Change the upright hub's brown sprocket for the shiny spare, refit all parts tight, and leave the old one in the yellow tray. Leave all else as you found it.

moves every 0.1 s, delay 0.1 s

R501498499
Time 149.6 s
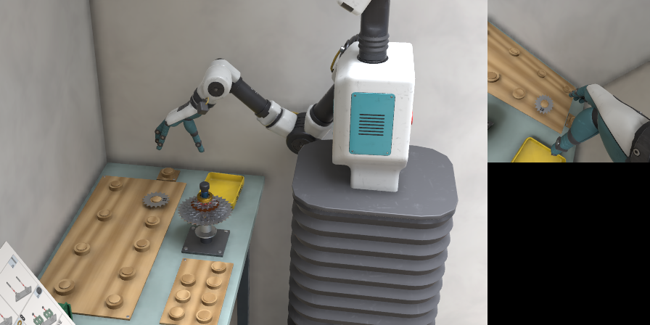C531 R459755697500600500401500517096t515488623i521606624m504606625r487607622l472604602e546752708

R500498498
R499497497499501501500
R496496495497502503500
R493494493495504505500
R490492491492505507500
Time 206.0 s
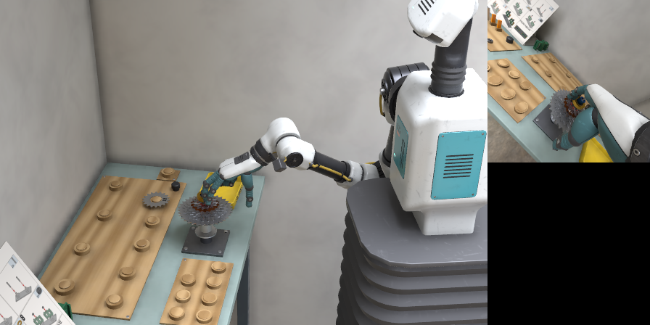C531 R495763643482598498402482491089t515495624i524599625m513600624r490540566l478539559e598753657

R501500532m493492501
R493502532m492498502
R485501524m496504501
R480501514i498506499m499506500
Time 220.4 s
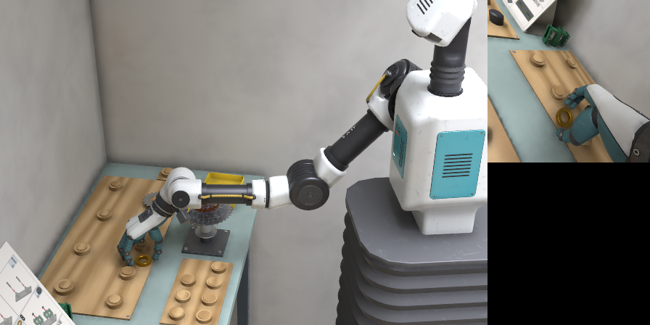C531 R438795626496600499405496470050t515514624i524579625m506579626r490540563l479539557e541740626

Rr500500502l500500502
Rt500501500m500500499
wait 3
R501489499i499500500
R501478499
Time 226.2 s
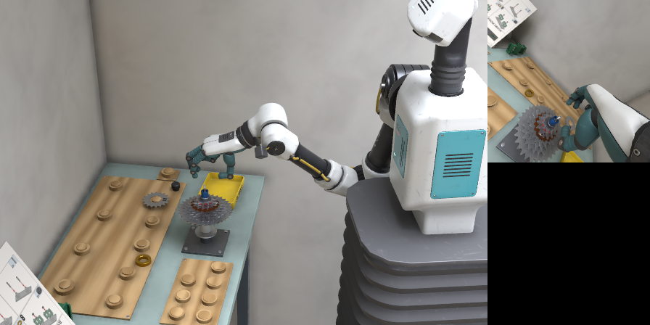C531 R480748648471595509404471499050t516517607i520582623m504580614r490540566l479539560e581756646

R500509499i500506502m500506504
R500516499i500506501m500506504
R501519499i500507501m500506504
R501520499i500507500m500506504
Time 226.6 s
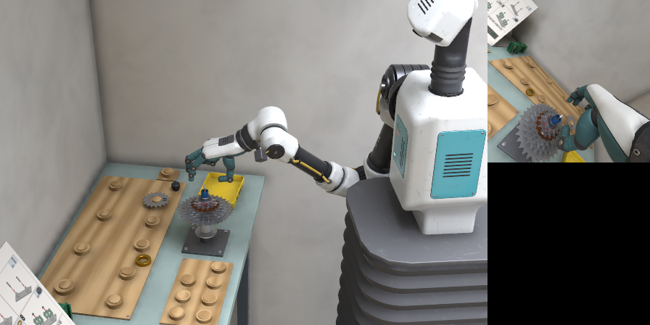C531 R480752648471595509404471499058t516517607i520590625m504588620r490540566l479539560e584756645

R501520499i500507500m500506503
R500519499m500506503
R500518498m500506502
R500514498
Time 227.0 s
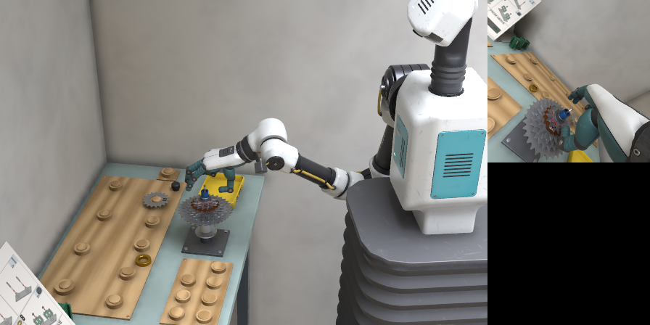C531 R480759648471595509404471499065t516517607i520598626m504595624r490540566l479539560e587757644

hold
hold
hold
R500503499
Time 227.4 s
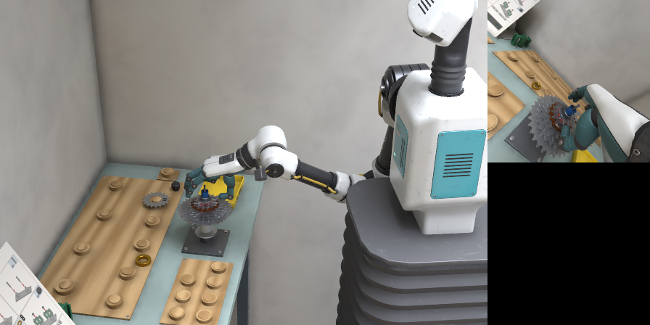C531 R480763647471595509404471499067t516517607i520599625m504599625r490540566l479539560e589757643

R500506499499499500500
R501509499
R501507500500500499500
R500505499
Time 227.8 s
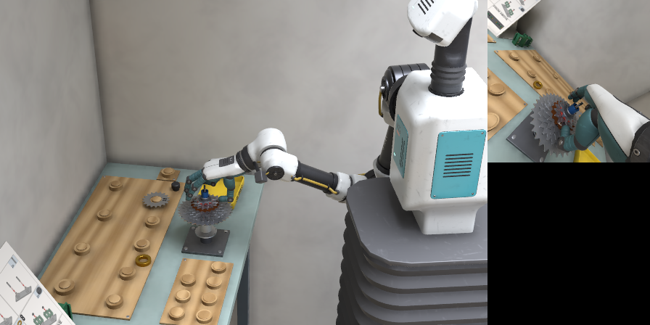C531 R480766648471595508404471498067t516517607i520599625m504599625r490540566l479539560e590757644

R499502499
hold
R499500499
R499499499
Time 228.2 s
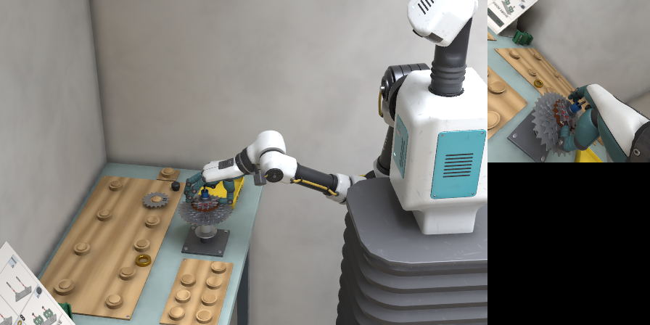C531 R480767648472596509404472499067t516517607i520599625m504599625r490540566l479539560e590757643

R497499499
R497498499
R497498499
R497497499
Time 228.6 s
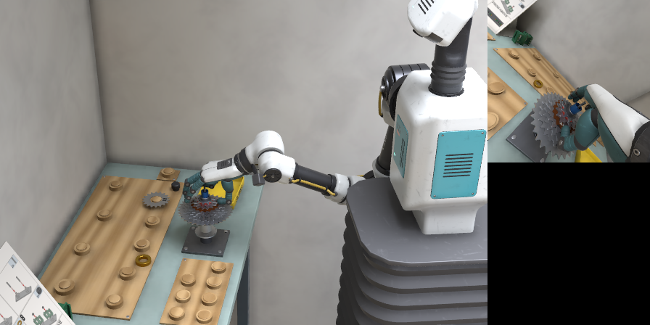C531 R479767648472596509404472499068t516517607i520599625m504599625r490540566l479539560e589757642

R497496499500500499500
R498494499
R498493499
R498493499
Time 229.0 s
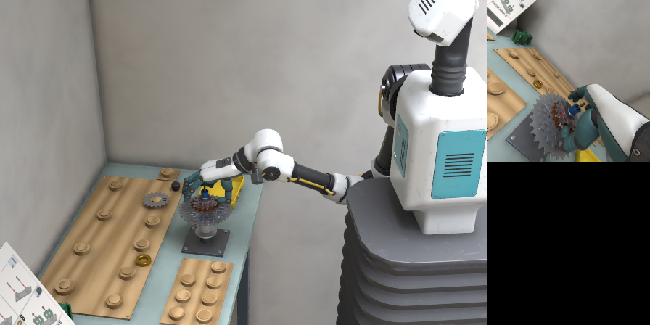C531 R479766648473596509404473499068t516516607i520599625m504599625r490540566l479539560e588757643

hold
hold
R498499499500500500500
R498500499
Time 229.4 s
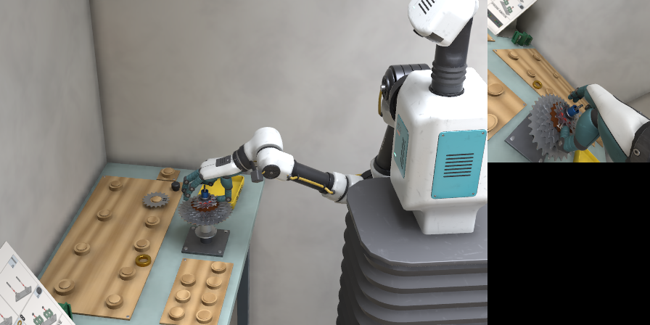C531 R479766648473596509404473499069t516515607i520599626m504599625r490540566l479539560e587757643

R498502499500500499500
R498503499
R498503499500500499500
R498502499
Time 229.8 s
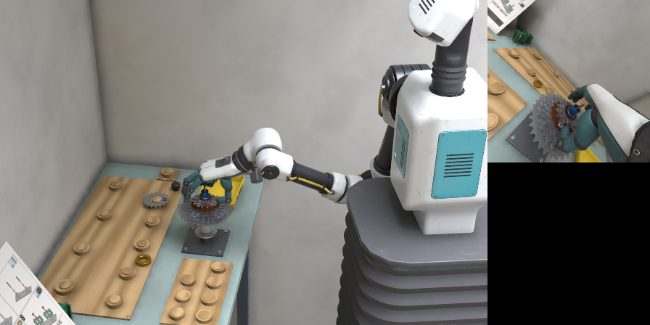C531 R479767648475596509403475499069t516515607i520599625m504599625r490540566l479539560e587757643

hold
hold
hold
Ri500492501m500485500
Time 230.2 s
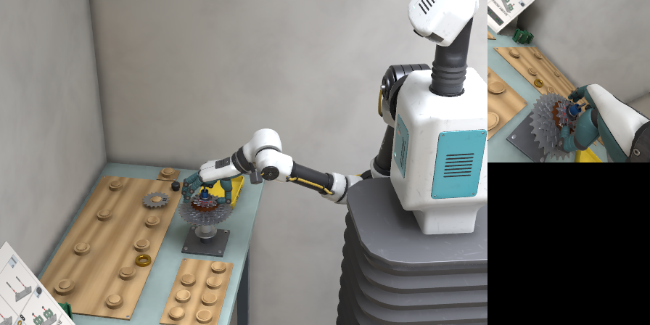C531 R479767648475596509403475499069t516515607i520599625m504599625r490540566l479539560e587757643

hold
hold
Ri500495499
Ri500496499m500494500
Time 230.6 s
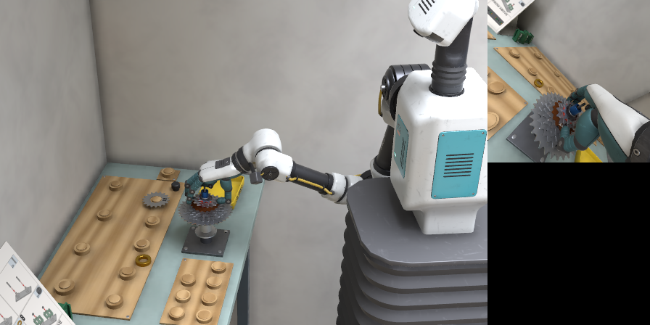C531 R479767648475596508403475499059t516515607i520591626m504587625r490540566l479539560e587757643

Rm499492500
Ri501497500m499491500
Ri501496499
Ri502495499
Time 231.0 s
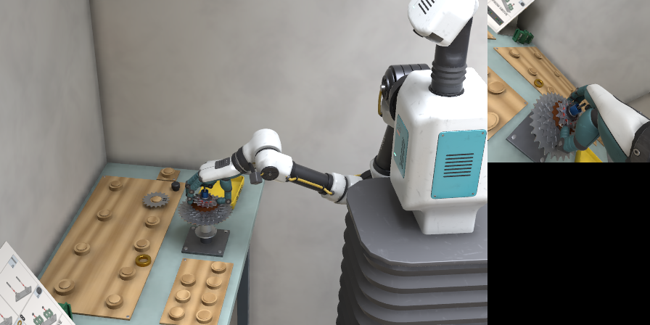C531 R479767648475596509403475499055t516515607i521587625m503583626r490540566l479539560e587757643

Rm501496498
hold
hold
R499496498500500497500
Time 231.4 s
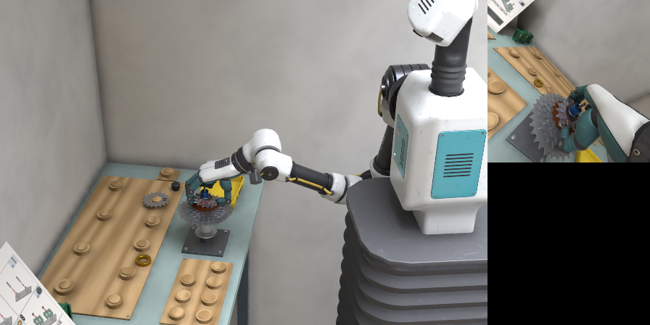C531 R478767648475596509403475499054t516515607i523585624m504582625r490540566l479539560e587757642

R500494498500501494500
R499492498501501489500
R498492498502501486500i497504501m500507502
R498493498502501486500i495503502m500512503
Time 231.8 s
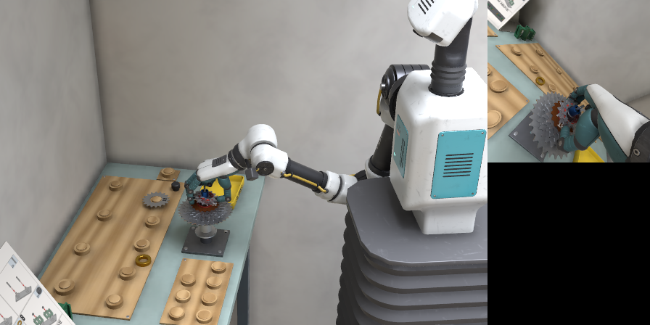C531 R479766648487599510401487500052t516516607i522585625m504581625r490540566l479539560e580757641

R499495499503501489500i494501502m500514502
R500497499502501493500i498500501m500502500
Ri502499500m500495499
Ri504499499m500493499
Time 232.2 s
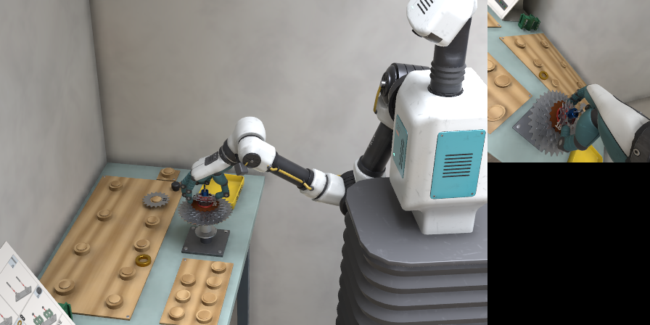C531 R478765647498599512400497501057t516517607i517588627m504591626r490540566l479539560e573756638

Rm500495499
Rm500495499
Rm500492498
Rm500491498
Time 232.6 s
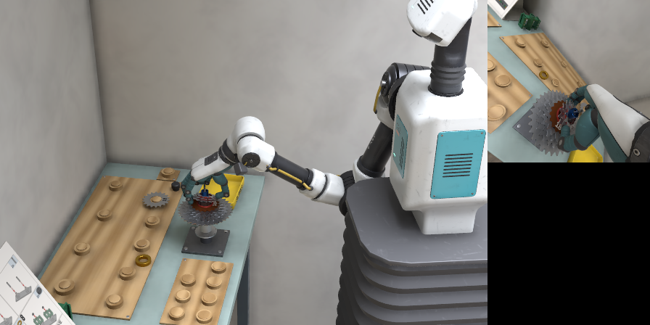C531 R478765647498599512400498501054t516517607i521586626m504586625r490540566l479539560e573755638

Rm500495499
Rm500502501
Rm500505501
Rm500505501
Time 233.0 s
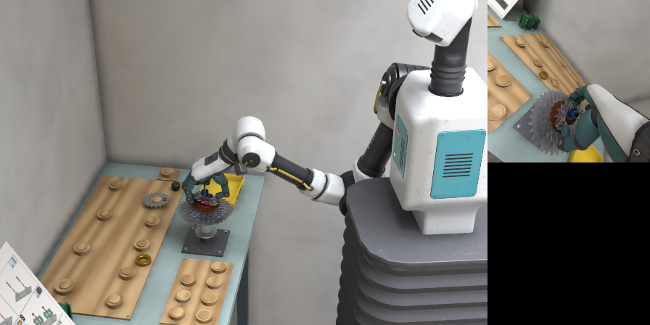C531 R479765647498599512400498501052t516517607i521586626m504580625r490540566l479539560e573755638

hold
hold
Ri500509500m500515500
Rm500516500
Ri500509500
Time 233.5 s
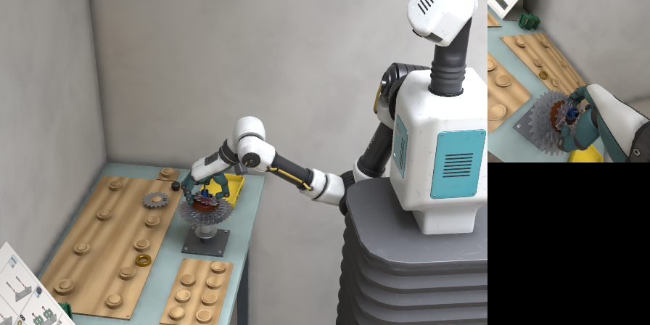C531 R479765647498599512400497501056t516517607i521588626m504587625r490540566l479539560e573755638

Ri500505500
hold
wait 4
R502498499500500504500
R504497499500499509500
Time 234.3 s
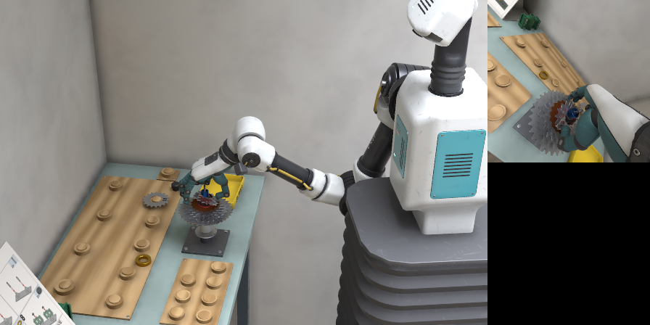C531 R479765647498599512400497501067t516517607i521598626m504600625r490540566l479539560e573755638

R506496500499499514500
R507496500498498516500
R506496500498499516500
R505497499498499512500
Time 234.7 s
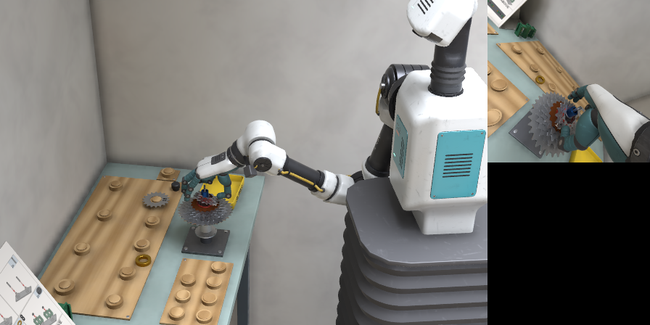C531 R480764648480597510402480499067t516517607i521598626m504600625r490540566l479539560e585757642

R503498498499499507500
hold
hold
hold
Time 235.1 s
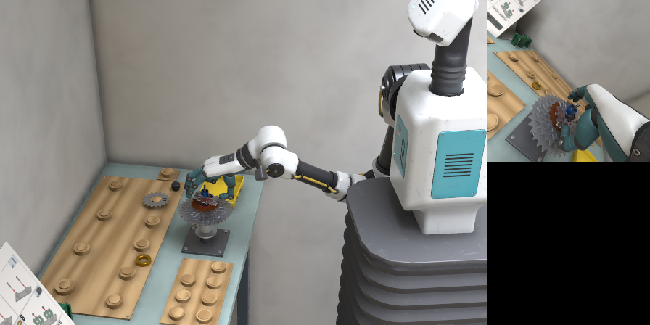C531 R480764647471595509404471499067t516517607i521598626m504600625r490540566l479539560e589757643

hold
R500502499
R500505499
R500508499
R500508499
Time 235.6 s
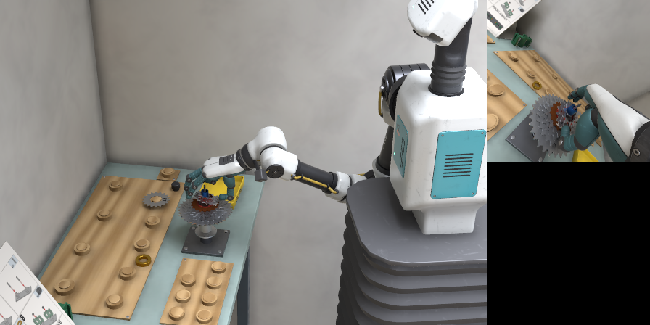C531 R480765647471595509404471499067t516517607i521598626m504600625r490540566l479539560e590757643

R500505499
R500503499
R499500499
R497500499
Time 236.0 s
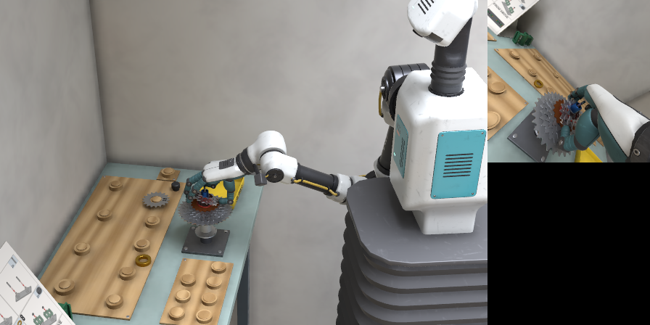C531 R480767647472595509404472499067t516517607i521598626m504600625r490540566l479539560e591757643

R496498500
R496498500
R496496499500501499500
R497495499
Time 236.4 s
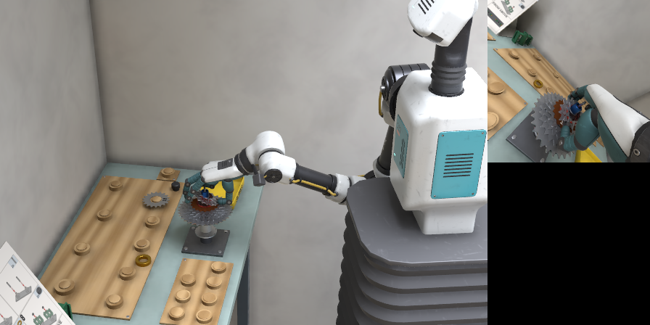C531 R479768648472596509404472499068t516516607i521598626m504600625r490540566l479539560e590757643

R497493499
R498491499
R498491498
R498492498
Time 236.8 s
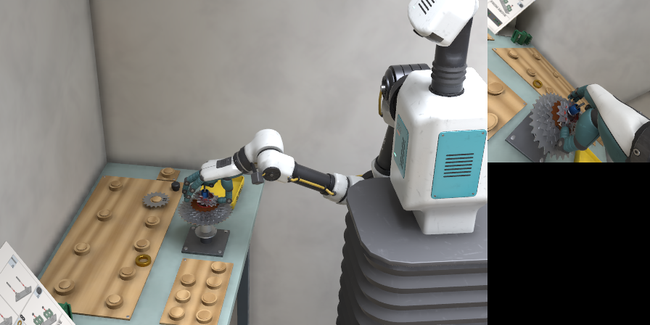C531 R479766648473596509404473500070t516515608i521598626m504600625r490540566l479539560e588757642

R498494499
R498494499
hold
R499497498
